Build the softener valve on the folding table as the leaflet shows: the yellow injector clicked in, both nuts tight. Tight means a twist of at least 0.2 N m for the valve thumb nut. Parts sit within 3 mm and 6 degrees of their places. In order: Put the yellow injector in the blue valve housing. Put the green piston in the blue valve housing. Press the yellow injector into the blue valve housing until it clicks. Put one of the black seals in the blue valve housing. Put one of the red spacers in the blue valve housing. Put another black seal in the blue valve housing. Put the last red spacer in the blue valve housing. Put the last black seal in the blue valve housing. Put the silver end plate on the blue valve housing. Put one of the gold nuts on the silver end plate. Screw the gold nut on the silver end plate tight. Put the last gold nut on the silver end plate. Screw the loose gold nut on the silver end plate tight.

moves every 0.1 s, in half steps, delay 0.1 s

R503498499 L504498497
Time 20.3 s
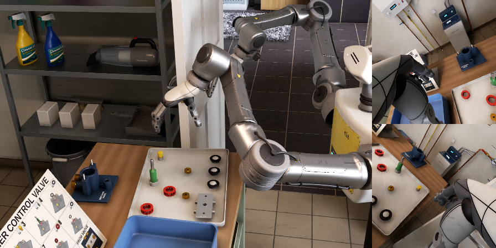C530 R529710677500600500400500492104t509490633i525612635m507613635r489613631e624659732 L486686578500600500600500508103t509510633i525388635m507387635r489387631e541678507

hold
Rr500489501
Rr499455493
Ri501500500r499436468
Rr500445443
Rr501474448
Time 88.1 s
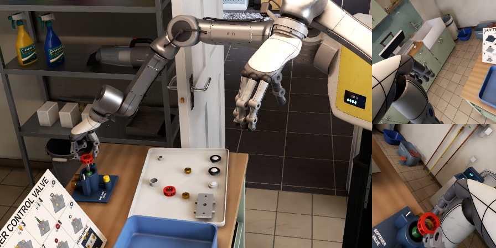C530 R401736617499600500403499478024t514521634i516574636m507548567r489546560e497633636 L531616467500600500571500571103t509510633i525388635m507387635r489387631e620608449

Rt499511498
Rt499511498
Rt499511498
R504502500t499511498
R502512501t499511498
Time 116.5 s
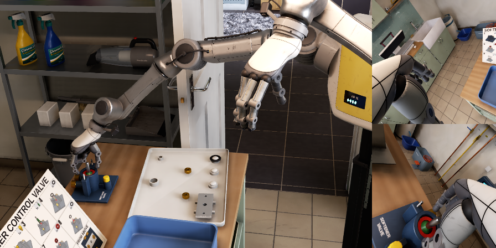C530 R401749616500600500408500461036t513515634i517587635m507547580r489544571e499655641 L531616467500600500571500571103t509510633i525388635m507387635r489387631e620608449

R508456502
R516440503500496500500
R539438512500494500500
R570448521500492500500
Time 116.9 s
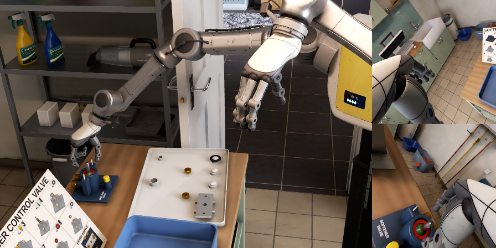C530 R402740617499600500409499459036t513515634i517587635m507547580r489544572e499648644 L531616467500600500571500571103t509510633i525388635m507387635r489387631e620608449

R595468529498492499500
R607484532498492499500
R601494530498492499500
R588498525498494499500
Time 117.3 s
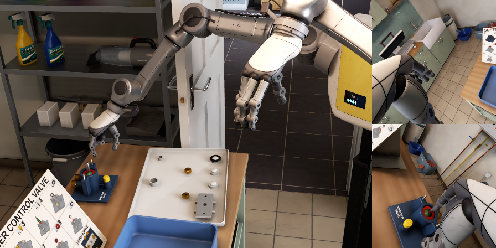C530 R421734623499600500411499454036t513515634i517587635m507547580r489544572e507633660 L532616467500600500571500571103t509510633i525388635m507387635r489387631e620608449

R578500523498494499500
R571500519
R563500517499496497500
R556500517498496499500
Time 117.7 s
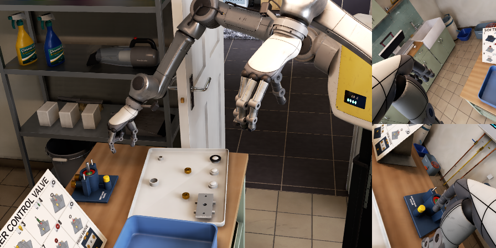C530 R435734627498600500413499452036t513515634i517587635m507547580r489544572e517629672 L531616467500600500571500571103t509510633i525388635m507387635r489387631e620608449

R554500518498496499500
R556500521500496500500
R557496519500496500500
R560498518500496500500
